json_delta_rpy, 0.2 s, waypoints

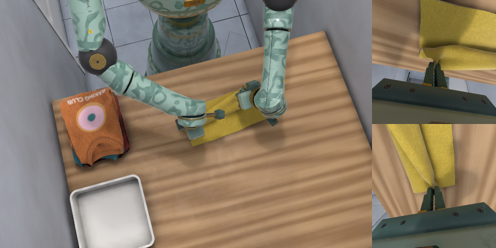R 398 -83 53, -7 0 -100, 99 10 -7, 6. L 335 120 58, -49 -10 -87, 10 -99 5, 4. Base. Camera 703 -166 1302, -24 6 -97, 26 96 -1

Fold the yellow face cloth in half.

{"right": {"position": {"x": 1.8, "y": -1.4, "z": -2.8}, "rotation": {"roll": -0.2, "pitch": -0.3, "yaw": 0.0}, "grip": 0.07}, "left": {"position": {"x": 1.6, "y": 0.4, "z": -2.1}, "rotation": {"roll": 0.1, "pitch": 0.2, "yaw": -0.2}, "grip": 0.00}, "base": {"forward": 0.0, "left": -0.1, "turn_left": 0.0}}
